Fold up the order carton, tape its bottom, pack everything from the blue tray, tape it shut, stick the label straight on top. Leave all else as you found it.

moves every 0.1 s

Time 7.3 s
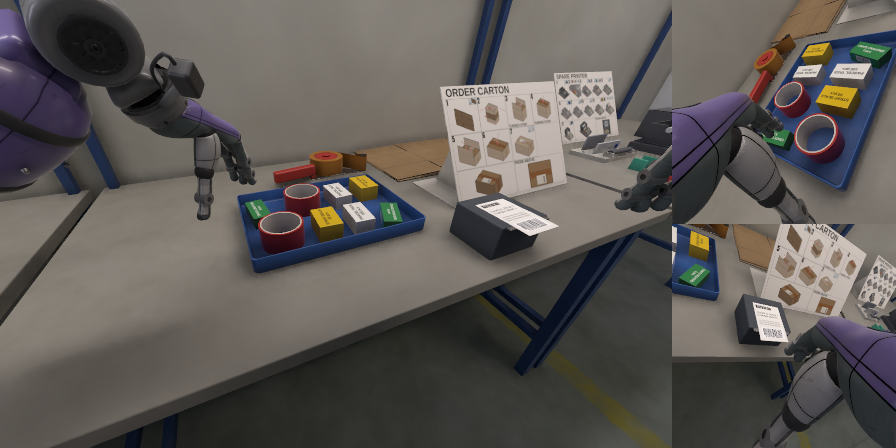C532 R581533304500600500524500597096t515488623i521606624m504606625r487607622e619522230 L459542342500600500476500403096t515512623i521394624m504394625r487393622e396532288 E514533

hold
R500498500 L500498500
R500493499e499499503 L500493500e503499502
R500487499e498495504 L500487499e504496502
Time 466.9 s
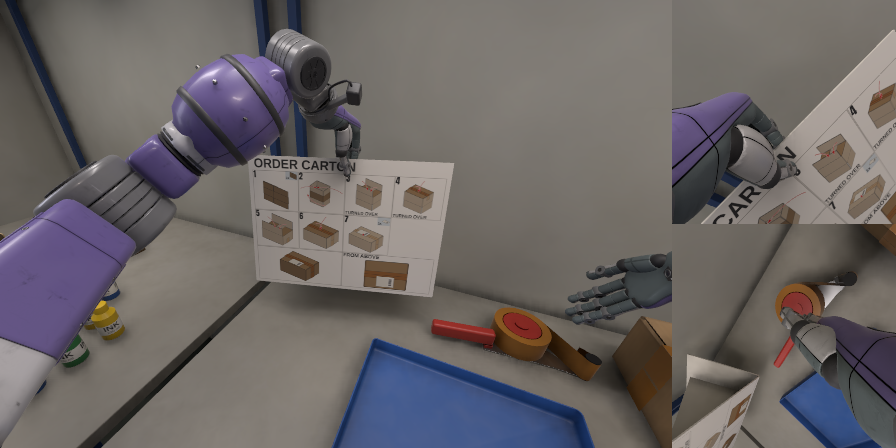C526 R599565340411513544523596518030t556603574i527643597m504653602r483645598e604550247 L506535384507599514455516412000t517458623i520443624m505448625r488446620e437529319 E525527

R500493499e497497502 L500492499501500500500t498478490m500511494e501498500
R500483499501500500500e493490504 L499482499e506495499
R500474500e489480505 L499473499502500499500e509490498
R499470500501500499500e488474506 L499470498e511486497
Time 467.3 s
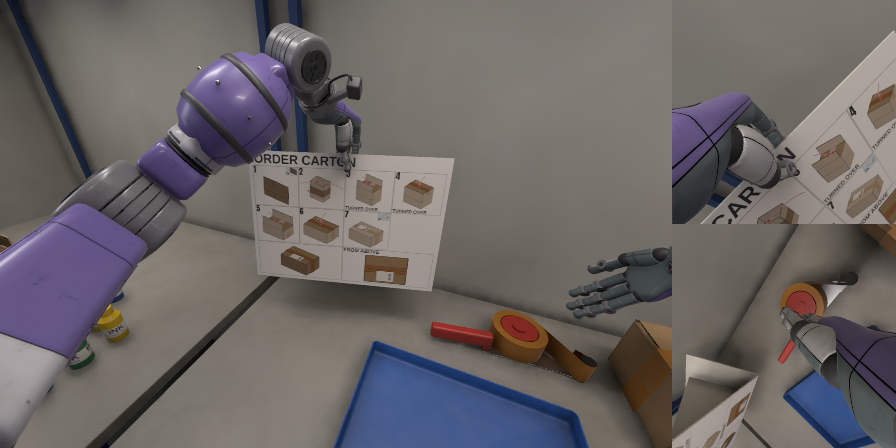C526 R600562341411513544523595519030t556603574i527643597m504653602r483645598e602551250 L506533385508598516455518412000t516458624i520443624m502449625r488447620e440531321 E525527

R499471500e487471505 L499471498e511482495
R500476499e487469505 L499475499e509481494
R500480499500500500500e487468504 L500479499501500500500t498478489i501511496e507482493
R501479500e484461506 L501478499e508481491
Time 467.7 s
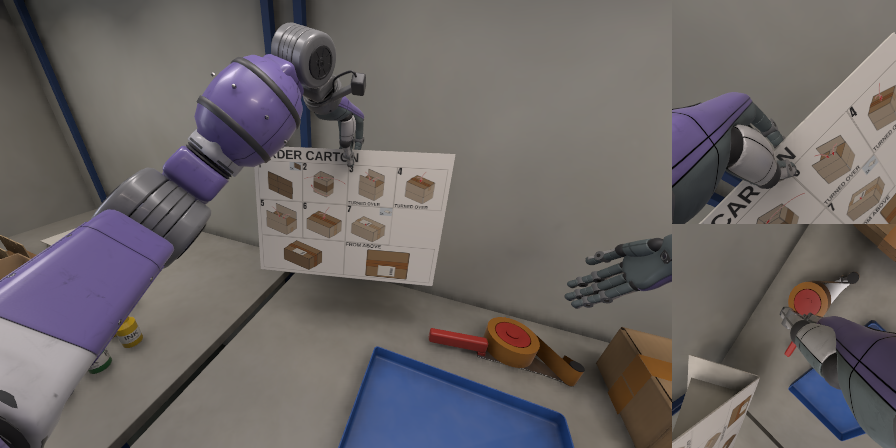C526 R602561346411513544524595520030t556603574i527643597m504653602r483645598e599548257 L508532389508598517455519413000t516458624i520442624m502449625r488447620e446534323 E525527

R501477500501500499500e481454506 L500480500e509480490
R497465497503500498500e485456499 L500485501e511482489
R496459495504500498500e483443497 L501493502499500501500e512485487
R498472496e484449499 L502502502498500501500e512493489
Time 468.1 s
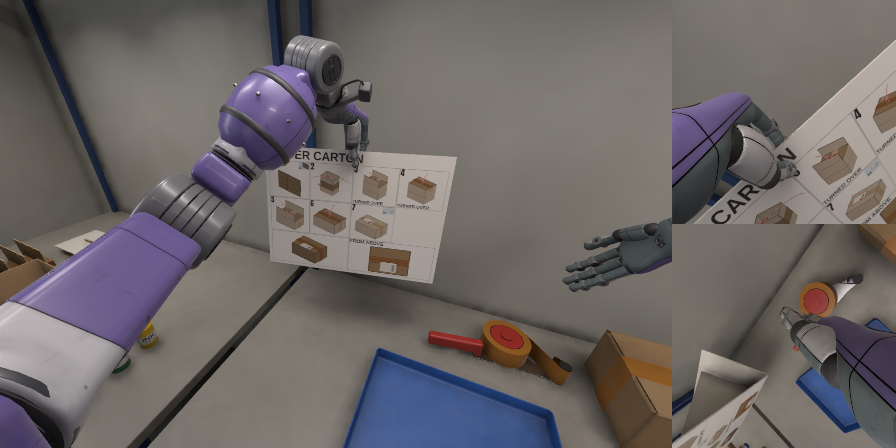C526 R605556352411513544525594524030t556603574i527643597m504653602r483645598e595536265 L511534397508598516455518413000t516458624i521443624m502449625r488447620e454536325 E525527

Re492477500 L501508502t497477489i499510496e508501495
Le503505500
hold
R501494499501500499500 Lt497478489m503511493
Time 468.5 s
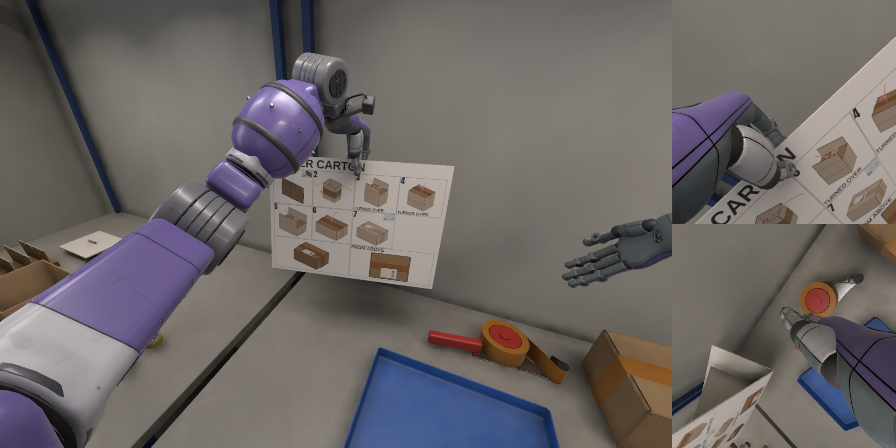C526 R605556353411513544526594524030t556603574i527643597m504653602r483645598e593532266 L512539399507599514455516412000t515458623i521443624m502449625r488447620e456538325 E525527

R500498498e500500499
L500498499 B500498500
B499494500
B498490500
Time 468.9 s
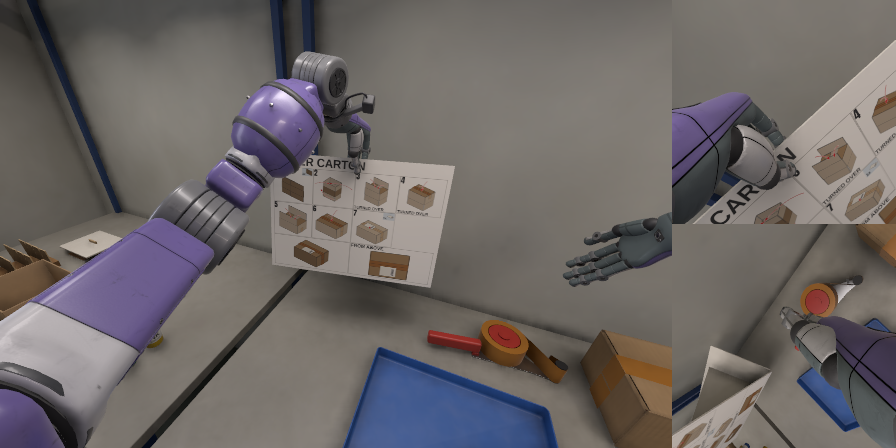C526 R605556353411514544526593524030t556603574i527643597m504653602r483645598e594532266 L512539399508599515455517412000t515458623i521443624m503449625r488446620e457538325 E525527

B497485500
B497480500
B497476500
B496472500
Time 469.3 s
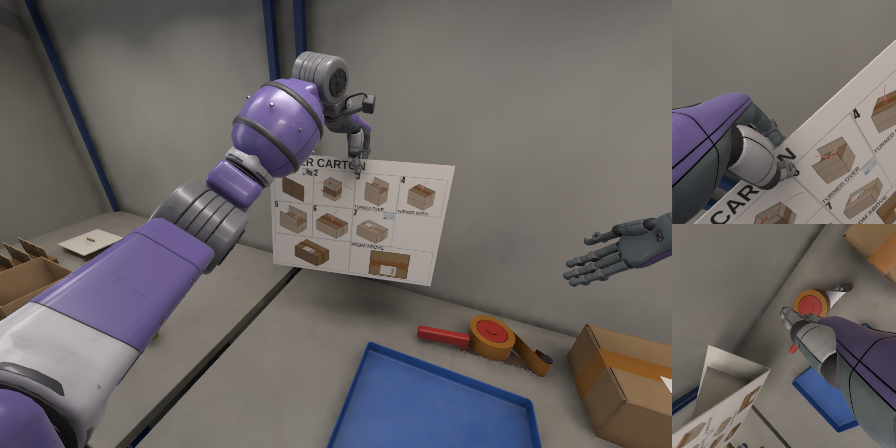C526 R605556353411513544526593524030t556603574i527643597m504653602r483645598e594532267 L512538399508599515455517412000t515458623i521443624m503449625r488446620e456538326 E525527

Lt496478490m502512493 B495469500
B495466500
B494464500
B494464500
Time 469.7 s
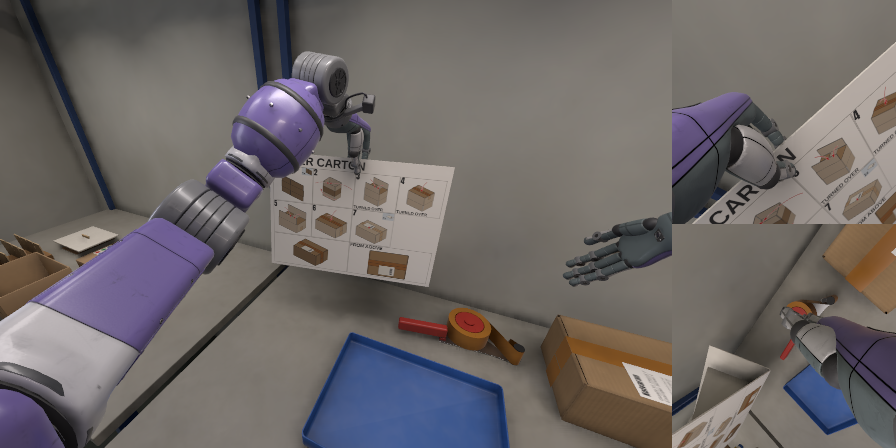C526 R605556353411513544526593524030t556603574i527643597m504653602r483645598e593532267 L512538399508599515455517412000t515458624i520443624m502449625r488447620e456538326 E525527

B494463500
B494462500
B494462500
B495464500
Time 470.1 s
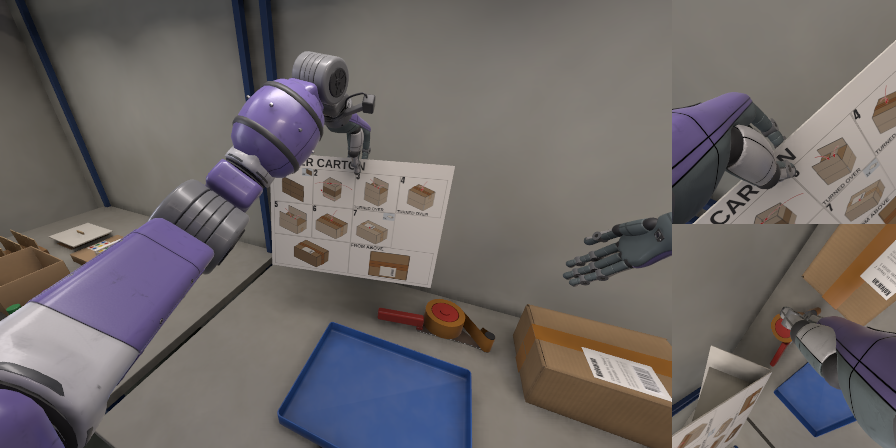C526 R605556353411513544526593524030t556603574i527643597m504653602r483645598e594532267 L512538399508599515455517412000t515458624i520443624m502449625r488447620e456538326 E525527

B495467500
B495469500
B496472500
B496476500
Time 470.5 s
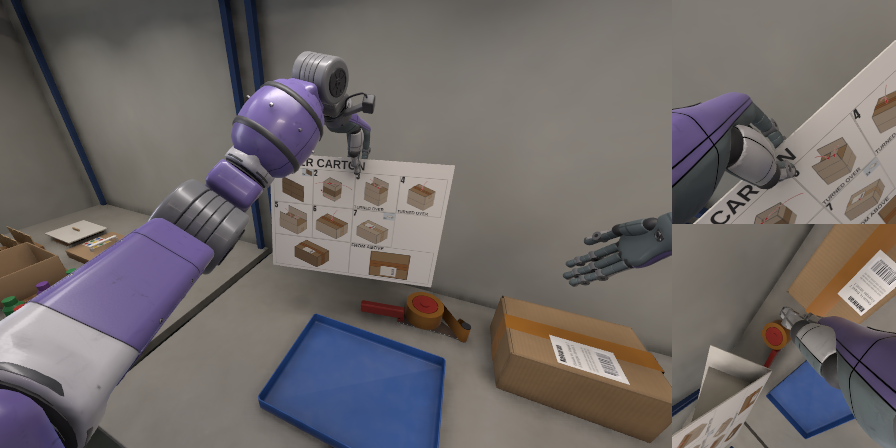C526 R605556353411513544526593524030t556603574i527643597m504653602r483645598e593532267 L512538399508599515455517412000t515458624i520443624m502449625r488447620e456538326 E525527

Lt495478490m503513493 B497480500
B498484500
Lt495478489m501512493 B498489500
Lm497510494 B499493500
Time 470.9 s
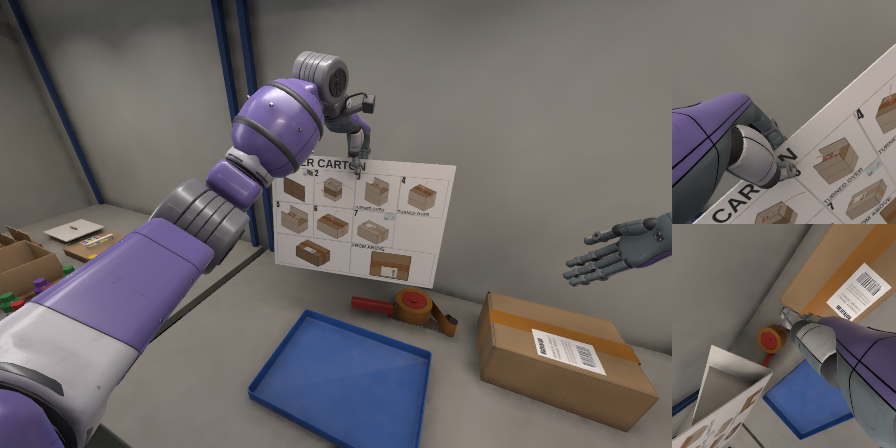C526 R605556353411513544526593524030t556603574i527643597m504653602r483645598e593532267 L512538399508599515455517412000t515459624i521444624m507448625r488447620e456538326 E525527

hold
Lm502513492 B501496500
B501492500
Lm503515491 B502486501
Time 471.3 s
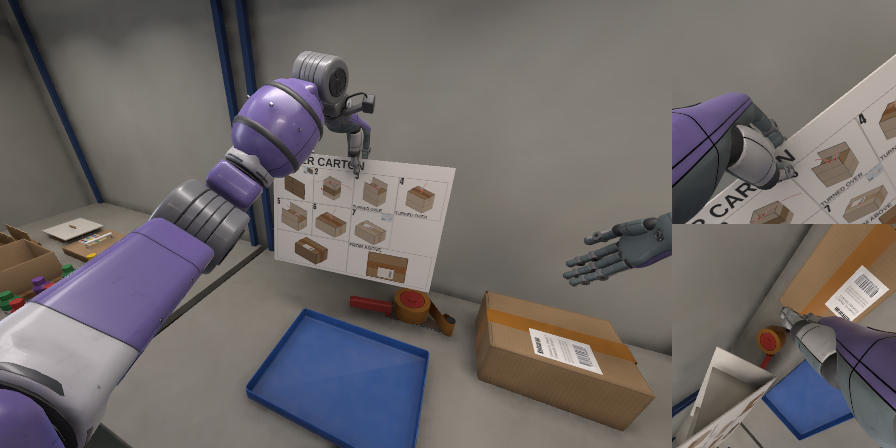C526 R605556353411514544526593524030t556603574i527643597m504653602r483645598e594532266 L512538399508599515455517412000t513458624i521444624m501448625r488447620e457538325 E525527

B503481500
B503476500
Lt498478490m502514492 B504472500
B504470500
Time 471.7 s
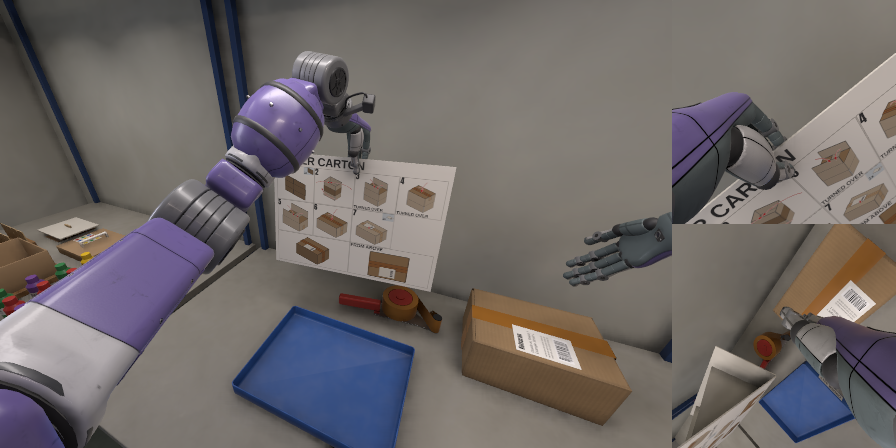C526 R605556353411513544526593524030t556603574i527643597m504653602r483645598e594532266 L512538399508599515455517412000t513458624i521444624m503448625r488446620e456538326 E525527

B505467500
B505465500
B505464500
B505463500
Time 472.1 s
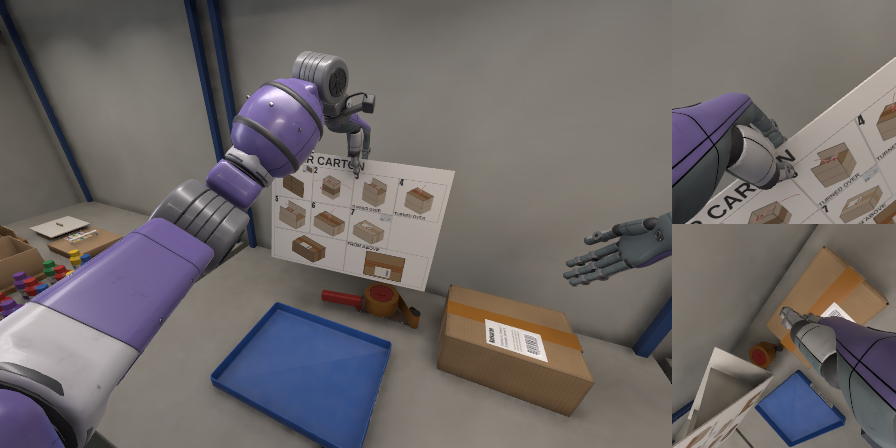C526 R605556353411513544526593524030t556603574i527643597m504653602r483645598e594532266 L512538399508599515455517412000t513458624i521444624m501448625r488447620e456538325 E525527

B505463500
B506463500
Lm504515491 B505465500
B505467500
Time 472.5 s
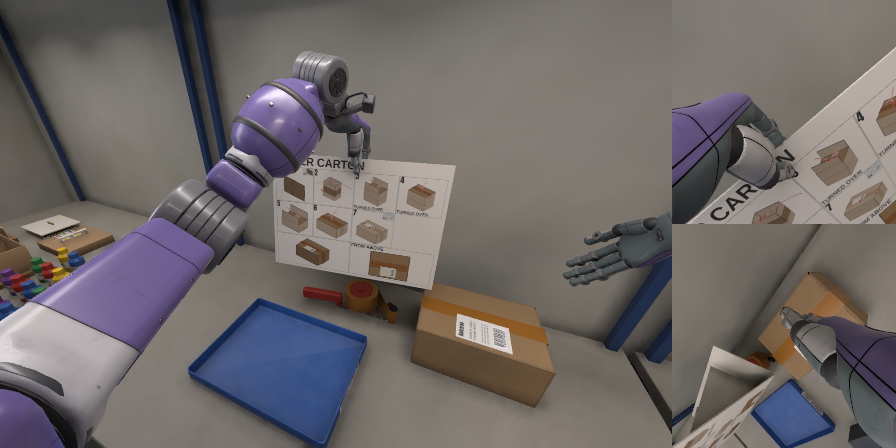C526 R605556353411513544526593524030t556603574i527643597m504653602r483645598e593532266 L512538399508599515455517412000t513458624i521444624m502448625r488447620e456538326 E525527

B504470500
Lt499478490m501514492 B504473501
B503477501
Lm500513493 B503482500
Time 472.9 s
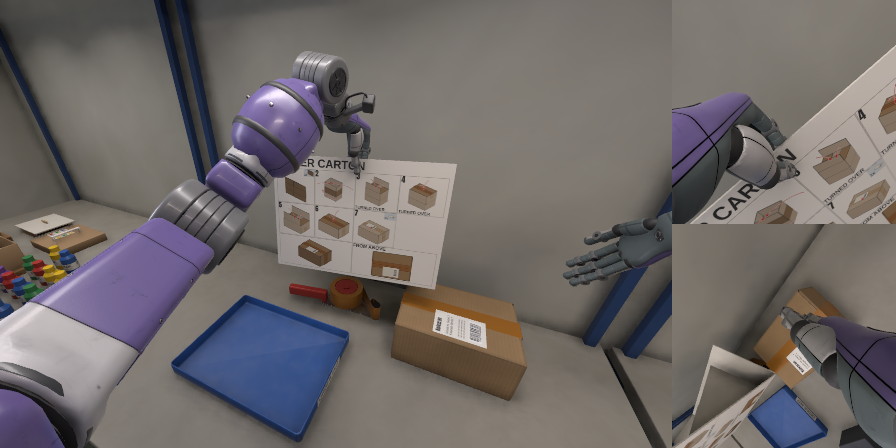C526 R605556353411513544526593524030t556603574i527643597m504653602r483645598e593532267 L512538399508599515455517412000t515459624i521444624m508448625r488447620e456538326 E525527

B502487499
Li499508497m496511494 B501491500
hold
Lm498513493
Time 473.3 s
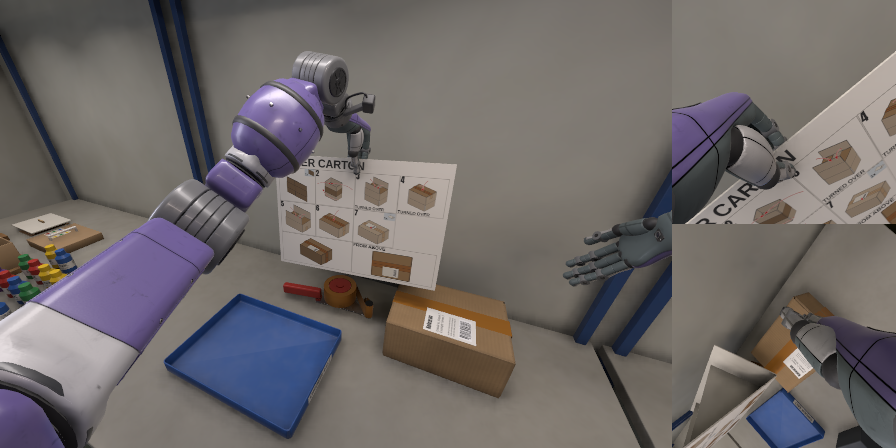C526 R605556353411513544526593524030t556603574i527643597m504653602r483645598e593532267 L512538399507599515455517412000t514458624i521444624m504447626r488446620e456538326 E525527

Lt499478490m501514492
hold
hold
hold
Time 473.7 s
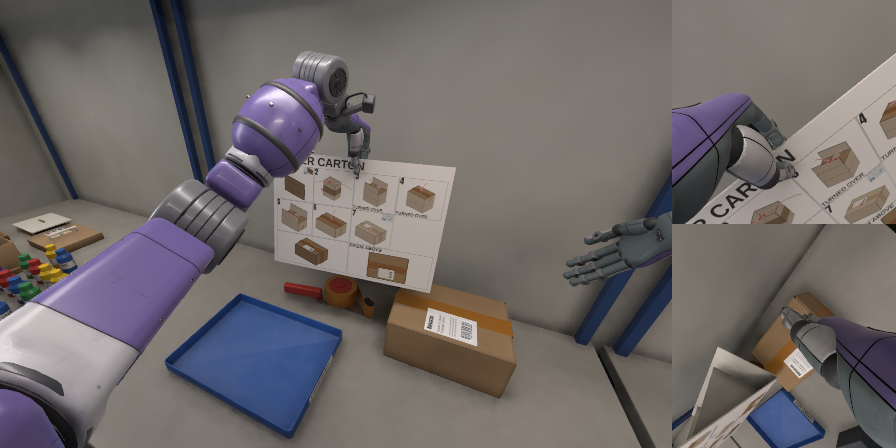C526 R605556353411513544526593524030t556603574i527643597m504653602r483645598e594532266 L512538399508599515455517412000t513458624i520444624m504448626r488446620e456538325 E525527

hold
hold
Lt501478490i500509496m502514491 E499501
E485509
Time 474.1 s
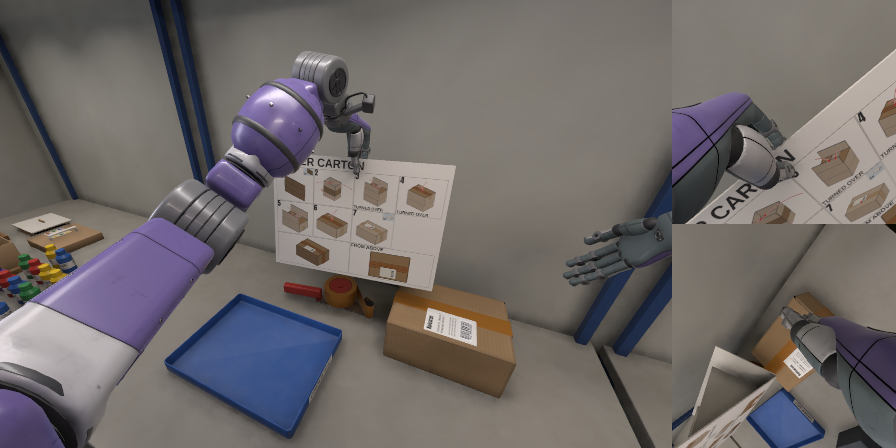C526 R605556353411513544526593524030t556603574i527643597m504653602r483645598e594532267 L512538399508599515455517412000t513458624i520444624m503448625r488446620e456538326 E524527

E457523
E422541
E394556
E380564
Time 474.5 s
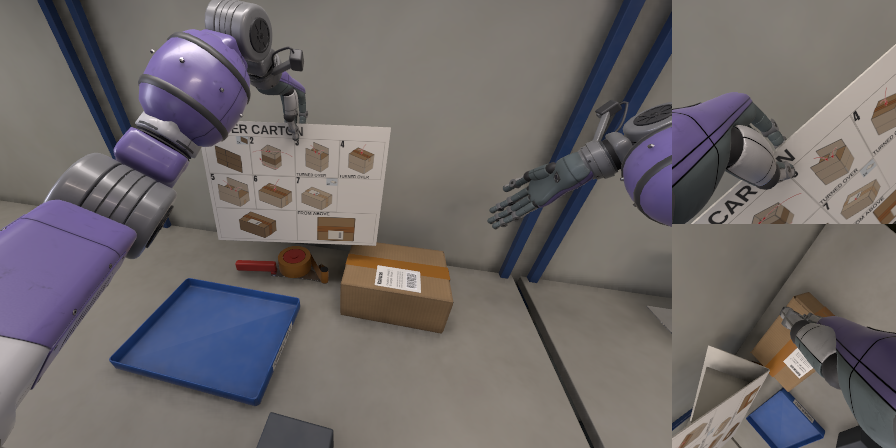C534 R569553377403513520519593530030t556603574i527643597m504653602r483645598e580529290 L468535397504599516479517404000t514458624i520443624m501449624r488447620e433535312 E510535

E384562
E407550
E442530
hold
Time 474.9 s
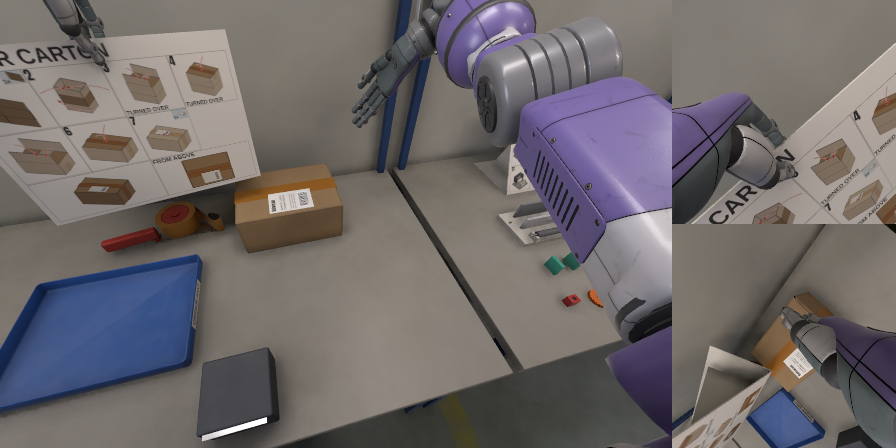C547 R501548396403513478505593535030t556603574i527643597m504653602r483645598e547524321 L401531372497599516521517404000t514458624i520443624m501449624r488447620e404530280 E485548

hold
hold
hold
hold
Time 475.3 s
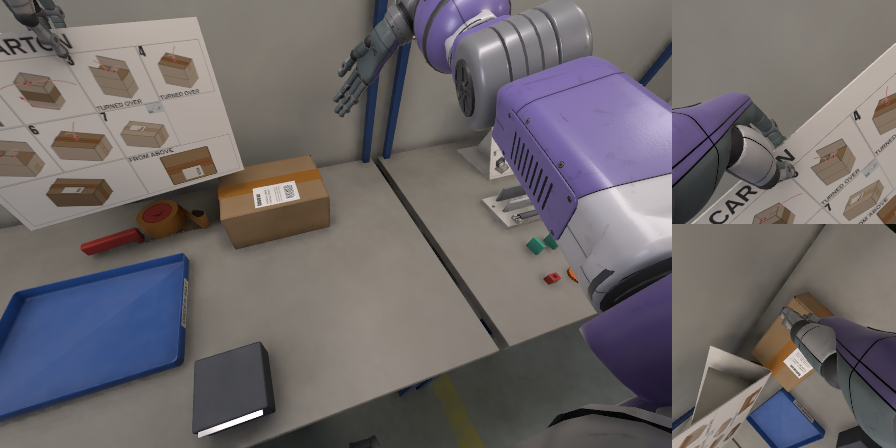C548 R495548396404513475504593535030t556603574i527643597m504653602r483645598e544524323 L396530369496599516524517404000t514459624i520443624m501449624r488447620e402530277 E483549

Lm505513492r500499500
L503499499m504514492r499499501
L517497493500501500500
L532495487
